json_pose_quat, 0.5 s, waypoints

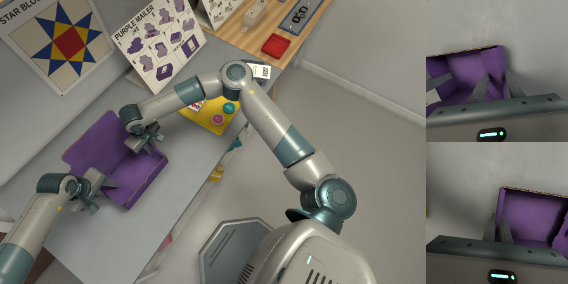R 660 -95 27, 1 0 -100, -6 100 0, 9. L 644 119 60, 1 -21 -98, -6 98 -21, 46. Base. Camera 249 42 911, 24 -33 -91, -79 -62 1
{"right": {"position": [0.660, -0.095, 0.027], "rotation": [0.005, -0.032, 0.999, 0.000], "gripper": 0.009}, "left": {"position": [0.644, 0.119, 0.060], "rotation": [0.000, -0.032, 0.994, -0.106], "gripper": 0.046}, "base": [0.000, 0.000, 0.000]}

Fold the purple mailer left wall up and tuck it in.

{"right": {"position": [0.660, -0.094, 0.025], "rotation": [0.001, -0.029, 1.000, 0.003], "gripper": 0.000}, "left": {"position": [0.645, 0.132, 0.034], "rotation": [0.000, -0.032, 0.999, 0.001]}}
